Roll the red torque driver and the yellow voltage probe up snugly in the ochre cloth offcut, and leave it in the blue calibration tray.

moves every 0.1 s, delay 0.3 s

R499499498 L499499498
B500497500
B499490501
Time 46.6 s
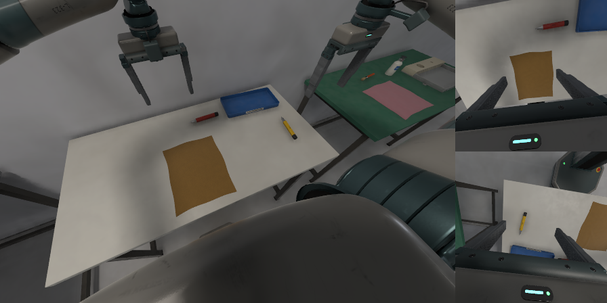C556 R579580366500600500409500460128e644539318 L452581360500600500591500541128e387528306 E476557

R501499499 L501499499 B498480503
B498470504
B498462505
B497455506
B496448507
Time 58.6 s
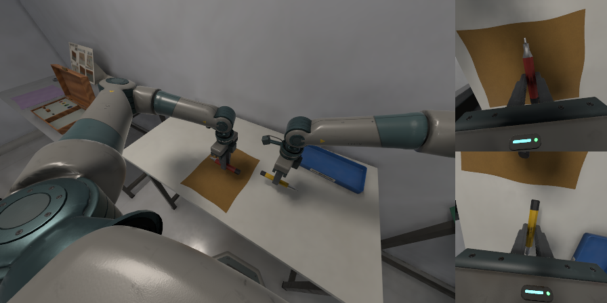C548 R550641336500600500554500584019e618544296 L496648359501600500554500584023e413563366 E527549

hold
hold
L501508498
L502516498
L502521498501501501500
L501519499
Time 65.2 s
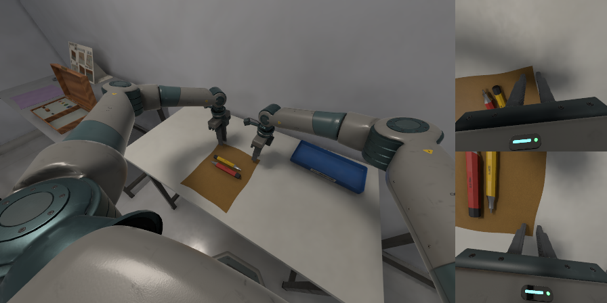C548 R534654377493600505554500584027e592561311 L492654404508600495554500584027e414566366 E527549

R500503499 L501503499
R500504499 L500504499
R500505499 L500505499
R500505499 L500505499
R501505499 L500505499
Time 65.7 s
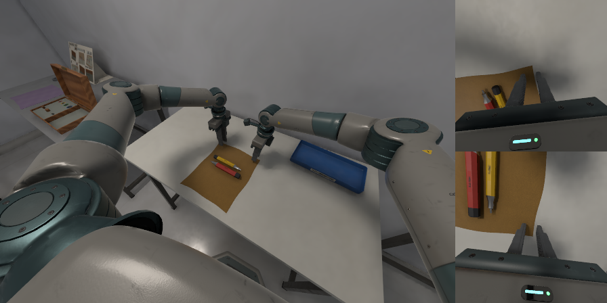C548 R534655377493600505554500584027e591561311 L492655404508600495554500584027e415566366 E527549

R501505499 L501505499
R501505498 L501505499
R501499498 L500499499
hold
L501499499
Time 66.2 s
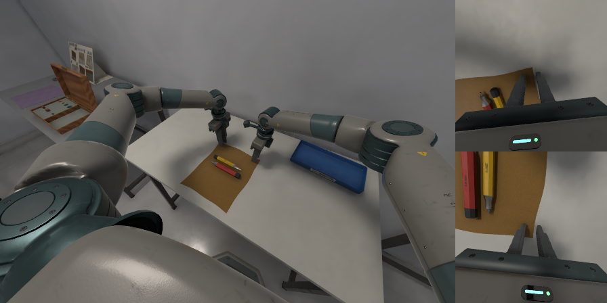C548 R534657377493600505554500584027e591563311 L492657404508600496554500584027e415567367 E527549

hold
hold
hold
hold
hold
R500501499 L500501498
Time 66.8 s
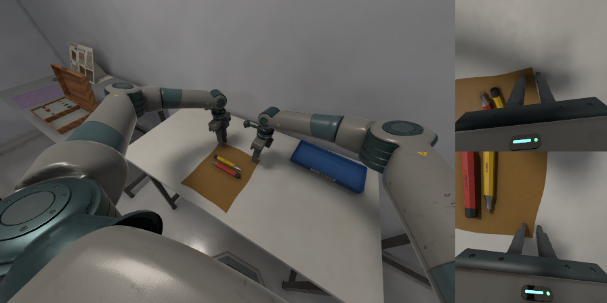C548 R534657377493600505554500584027e591563311 L492657404508600495554500584027e415567366 E527549

R500502499 L500502498
hold
R500502498500500500490 L500502498500500500490
R499502497 L500502497
R499501496501500500491 L499502496500500500490
R498502495 L498502495
R498502494500500500495 L497502494500500500495
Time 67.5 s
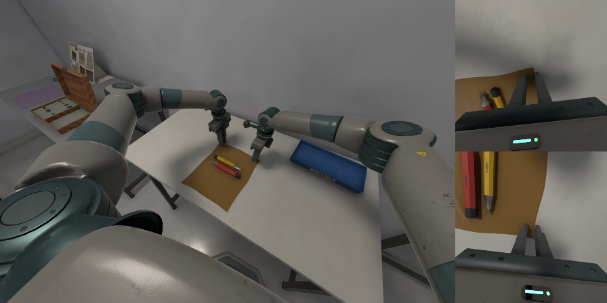C548 R534657377493600505554500584017e591563312 L492657404508600496554500584017e415567367 E527549

R497502493 L496502493500500500495
R497502493 L496502494
L497502495
hold
hold
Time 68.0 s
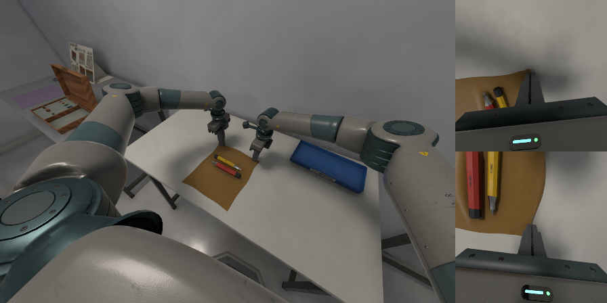C548 R533657375493600505554499584002e591562311 L491657402508600496554499584002e413567366 E527549

hold
R495489492 L496489491
R490476485500500501500 L492476484
R485465478 L488466477499500500500
R482465472 L484465471
R478470465 L481470465
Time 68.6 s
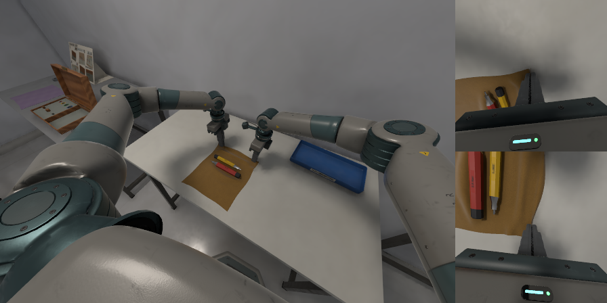C549 R532655374493600505554500584002e592560311 L490655400507600496554500584002e410566365 E527549

R476476461 L476476460
R474486457 L474485458
R473494456 L473494456
R473505456 L474504457499500501500e471499483
R475512459 L475512459e475501484
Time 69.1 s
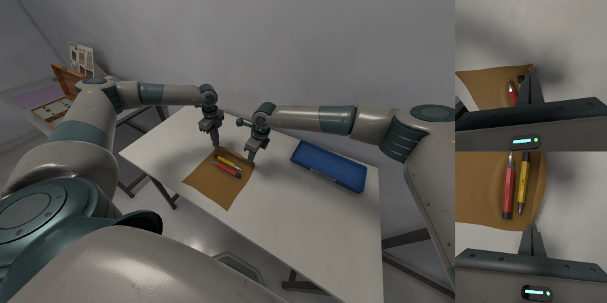C548 R522641359493600506554499584002e595550310 L480642385508600496554500584002e396560359 E527549

R479517465 L479517466
R483519472 L483519472
R485520476 L486520476
R488520479e491513503 L488519479
R492513485e494508502 L492513485
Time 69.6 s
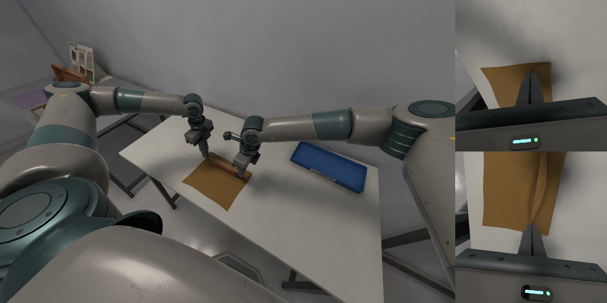C548 R512646343493600505554499584002e592552312 L471646370507600495554500584002e385561352 E527549

R496506491500500500524e497504501 L496506492500500500524
Re497502501
hold
hold
hold
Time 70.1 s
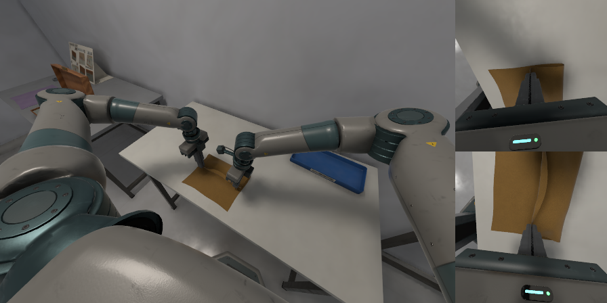C548 R508653337493600505554500584024e590555312 L467653363507600495554501584016e382563349 E527549

hold
R499487496 L498486496
R496477490 L493476491501500500500
R488479477 L485478478
R479491464 L477491465
R473504456 L472504456
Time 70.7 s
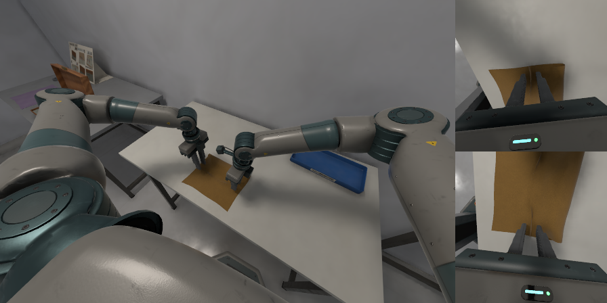C548 R507650336493600505554500584026e590553312 L466650363507600495554501584026e380562348 E527549

R472511454e475510507 L471511454
R475518459 L474517458
R480520467 L480520466
R489516479 L488515478
hold
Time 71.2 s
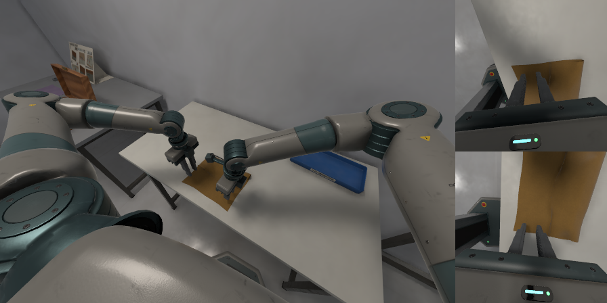C548 R497650319493600505554499584026e582554315 L455650346507600496554499584026e369561337 E527549

L499502496
hold
hold
hold
hold
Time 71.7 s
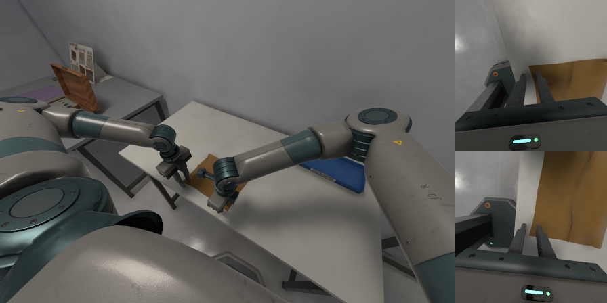C548 R494654314493600505554500584026e578558316 L451654340507600496554500584026e366562334 E527549

R500499499 L500499500
R500500499
hold
hold
R500499499
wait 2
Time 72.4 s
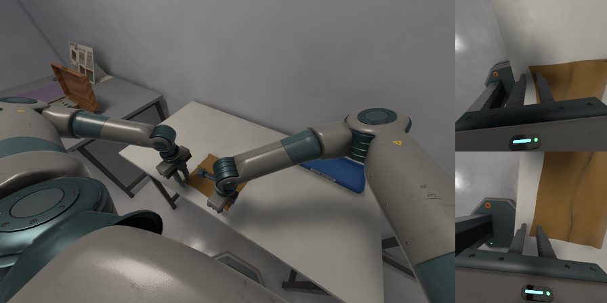C548 R494654314493600505554500584026e578558316 L451654341507600495554500584026e366562334 E527549

R501500500 L501500499
R502501501 L502501501
R503502502 L503502502
R503503503 L503503503
R503504503 L503503503
R502505501 L502504502
R501505500 L501505500e502499503
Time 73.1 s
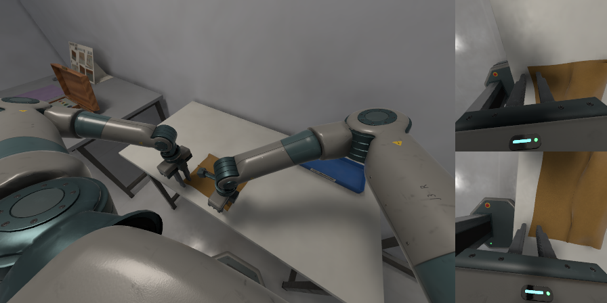C548 R494655315493600505554500584026e579558316 L452655342507600495554500584026e367562335 E527549

R501505499 L501505499
R500499499 L500499499
hold
hold
hold
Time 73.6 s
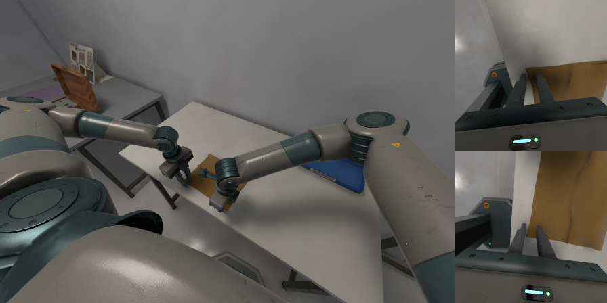C548 R495657316493600505554500584026e579560316 L452657343507600496554500584026e368562337 E527549

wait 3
R501500499 L501500499
R501502499 L501501499
L501502499
R501502499500500500491 L501502499500500500491
R501502500 L501501500
R502501502499500501490 L502501501500500500490
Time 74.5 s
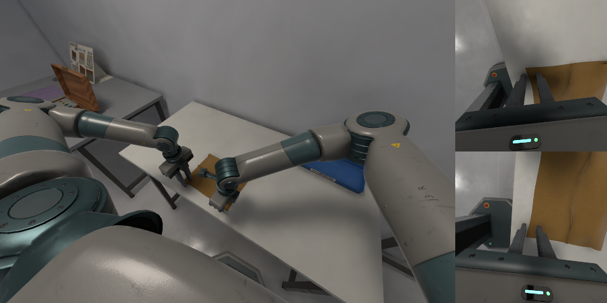C548 R495657316493600505554500584026e579560316 L452657343507600496554500584026e368562337 E527549

R503501503 L503501502
R504502503500500500495 L503501503500500500495
R504502504 L504501504
R504502504 L503501504
R503501503 L503501503
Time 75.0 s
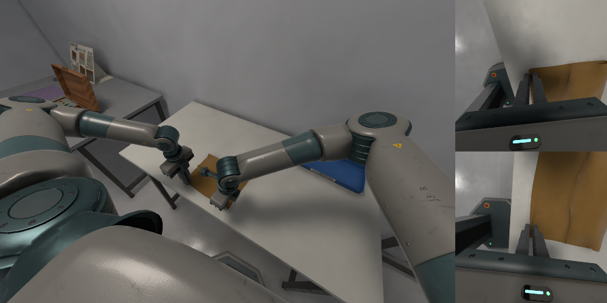C548 R495657317492600505554500584002e580560316 L453657344507600496554500584002e369562337 E527549

R503502502
hold
hold
hold
R505486507 L506486507
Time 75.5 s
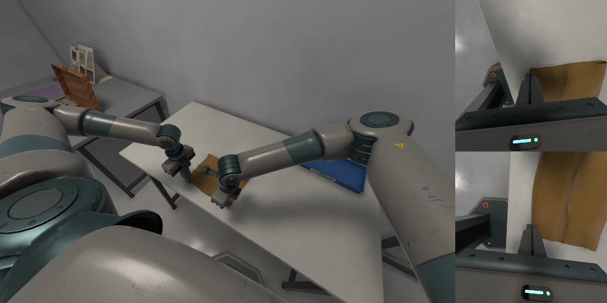C548 R496657318492600505554500584002e581559315 L454657345507600496554500584002e370563338 E527549

R510470516 L512470515499500500500
R515459525 L518459523
R519459529500501500500 L522458528
R523463535 L525462535
R527469541 L528468541
R531478547 L531478547e532495528
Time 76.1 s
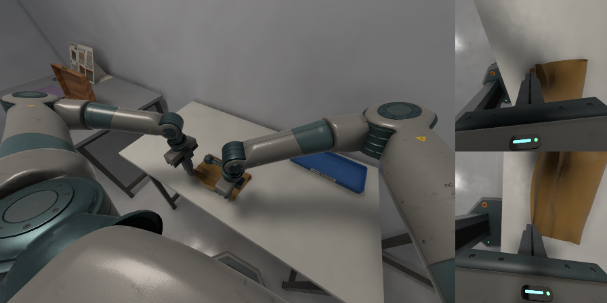C548 R501643327493600505554500584002e586551314 L460643354507600495554500584002e373560342 E527549

R533488549 L534488550e538496530
R534499551 L534498551
R534507550 L534507550
R531516546 L531515547
R529521542 L529521543
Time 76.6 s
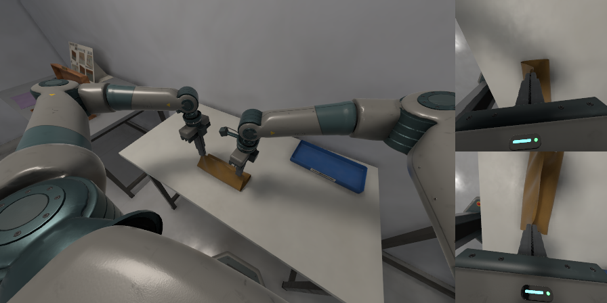C548 R515637349492600504554501584002e594547311 L474637375507600494554501584002e387558354 E527549

R525526536 L525526537
R521529530 L521530531
R516528523 L516530524e525512510
R512526517 L512527517
R507517509 L506517510
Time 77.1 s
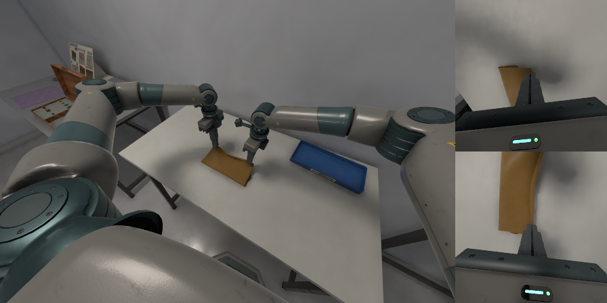C548 R526648366492600504554501584002e594556310 L486648393507600494554502584002e403564362 E527549

R503507503501500500524 L503507504501500499524
hold
R500499499
hold
hold
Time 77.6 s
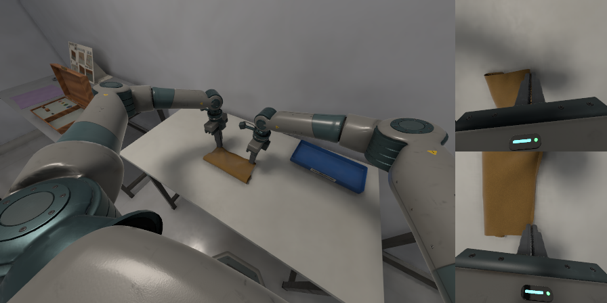C548 R529653370492600505554500584026e593561310 L488653397508600494554500584026e408566364 E527549

hold
hold
R500486498 L496483500501500501500
R497474498500499499508e497484502 L491467503
R488470496e489480506 L479460510502500502500
R476476493499499498519 L466465515502500503500
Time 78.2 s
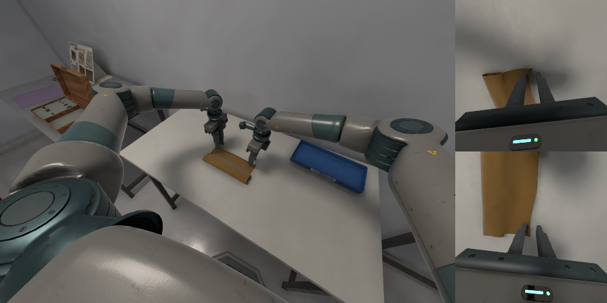C549 R529651370492600505554500584026e593560310 L487650397507600495554500584026e408565364 E527549

R464487490498500498500 L456473520502500503500
R456495489498500497512 L450477523501500503500
R452500488498500497500 L449479523502500503500
R452501488498500497512 L449480523502500503500e482489491
R452501488498500497500 L450479523502500503500
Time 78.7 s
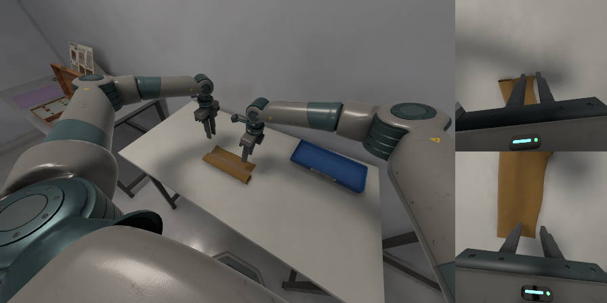C548 R517643368495600503554500584058e584553314 L473637405504600498554500584026e399558361 E527549

R455501489499500497500 L452480522502500504500
R468501491499500498500 L467486514
L484492506
hold
hold
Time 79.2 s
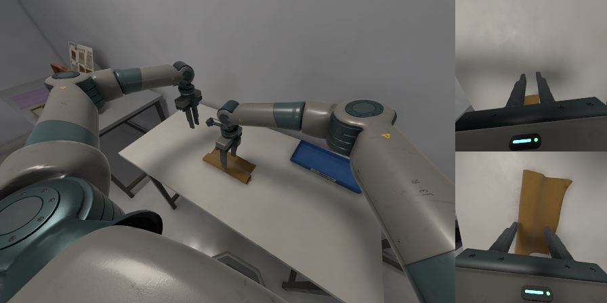C548 R498645363500600500554500584070e566554317 L452630415500600500554500584026e391554356 E527549

L501499499
R500501499
R500509499500498500500
R501518500500497500500
R501521500
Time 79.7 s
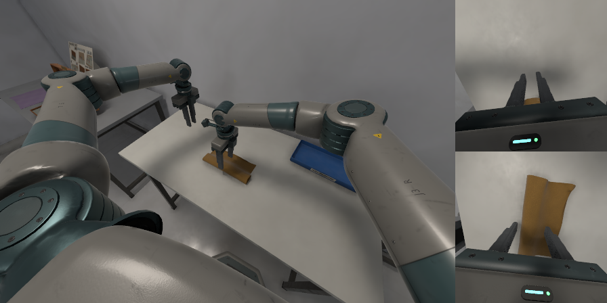C548 R496645363500600500554500584070e565554317 L451629415499600500554500584026e390554356 E527549

R501519499
R500516498
R500514498
R500509499
hold
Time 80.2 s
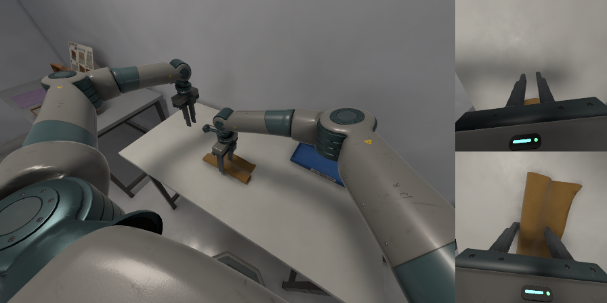C548 R497654363500600499552500586070e564560317 L451630415499600500554500584026e390554355 E527549

hold
hold
R501499498501500500496
hold
R501499498500500500496
R500499499500500500496
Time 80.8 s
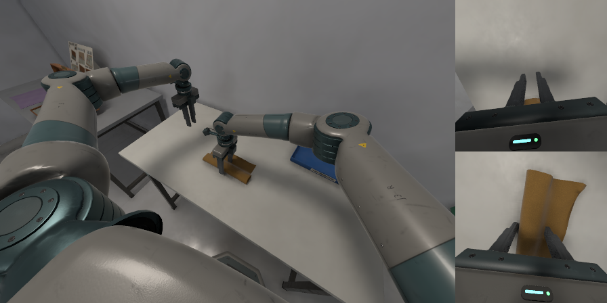C548 R497656364500600500552500586069e563562317 L451630415499600500554500584026e390554356 E527549

R500499499500500500496
R500499499500500500496
R501499498500500500496
R500499498500500500496
R500499498500500500496
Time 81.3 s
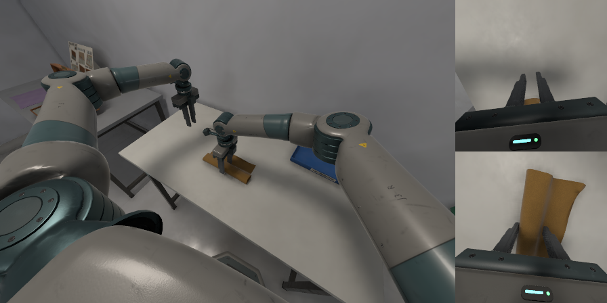C548 R497656364500600500552500586058e563562317 L451630415499600500554500584026e390554356 E527549

R500499499500500500496
R501499499500500500496
R501499499501500500496
R501499499501500500496
R501499499500500500496
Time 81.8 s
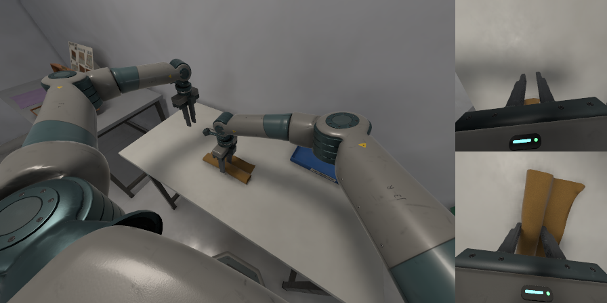C548 R497656363500600500552500586049e563562317 L451630415499600500554500584026e390554356 E527549

hold
R500499498500500500496
hold
R500499498500500500505
hold
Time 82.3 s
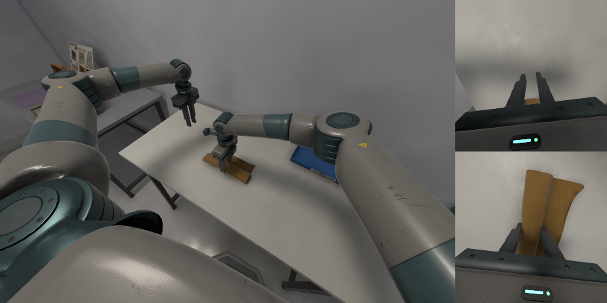C548 R497656364500600500552500586047e563562317 L451630415499600500554500584026e390554356 E527549

hold
R500490499500501500500
R500479499500503500500
R500463499
R501452498
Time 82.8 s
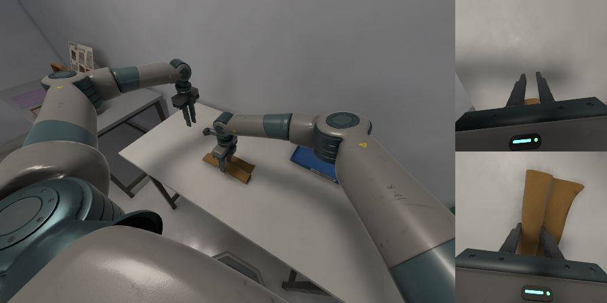C548 R497655363500600500552500586047e563561317 L451630415499600500554500584026e390554356 E527549

R501446498
R503446498
R510449498
R521454497
R538466496
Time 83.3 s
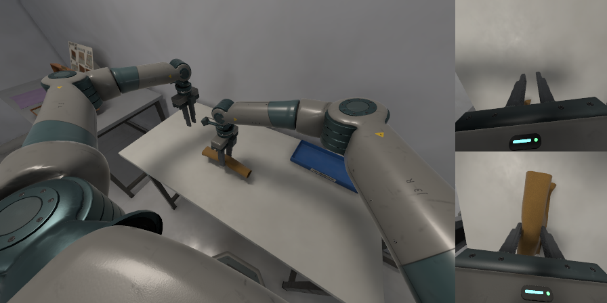C548 R497638363500600500554500584047e566549317 L451629415499600500554500584026e390554355 E527549

R551479495500501500500
R561491495
R563497494
R564500494499501500500
R563500494
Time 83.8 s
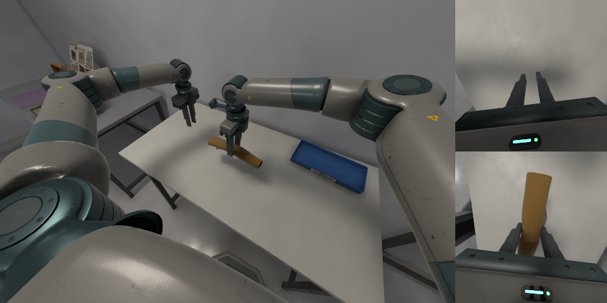C548 R513623363500600501554500584047e582540314 L451630415499600500554500584026e390554356 E527549

R564500494500501500500
R564500494500501499500
R564500494500501499500e540499478
R563500494e537498477
R564499495500502500500
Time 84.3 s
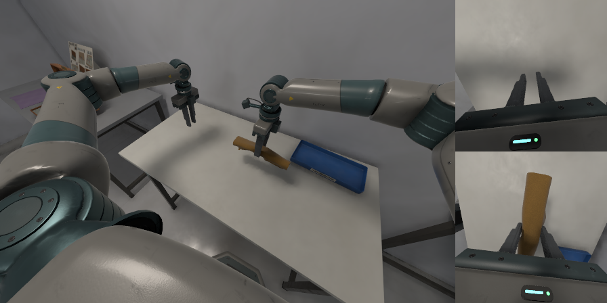C548 R542623361500600500555500583047e605540305 L450630415499600500554500584026e390554355 E527549

R564499495
R564499495
R564500494
R564500494500501499500
R564500494
